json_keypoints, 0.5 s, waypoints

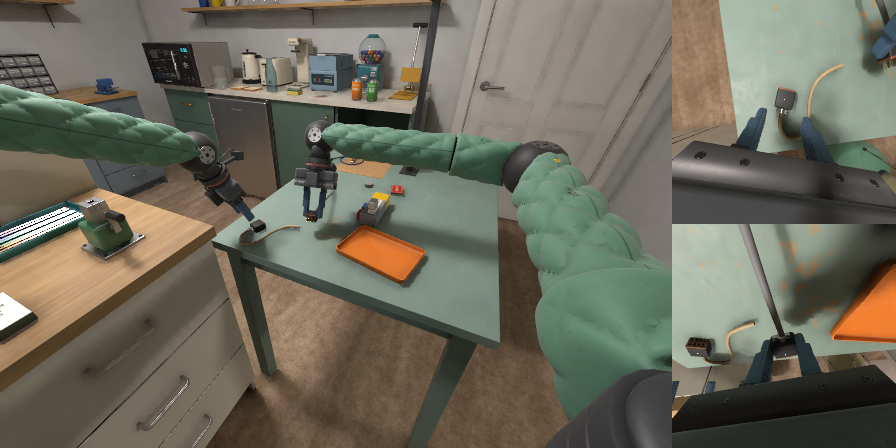R 772 -265 66, -33 28 -90, -64 -77 -1, 31. L 843 -87 75, 14 -35 -93, -93 -36 0, 48. Camera 144 -41 485, 75 -35 -57, -42 -91 0
{"right": {"points": [811.9, -298.3, 173.7, 788.5, -245.2, 65.7, 756.2, -284.4, 65.3]}, "left": {"points": [826.3, -44.3, 185.8, 811.4, -99.0, 74.7, 874.5, -74.3, 74.8]}}

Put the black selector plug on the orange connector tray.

{"right": {"points": [742.5, -333.4, 174.5, 698.7, -297.9, 66.6, 686.4, -336.7, 66.5]}, "left": {"points": [817.7, -22.4, 255.6, 802.6, -76.9, 144.5, 865.7, -52.3, 144.5]}}
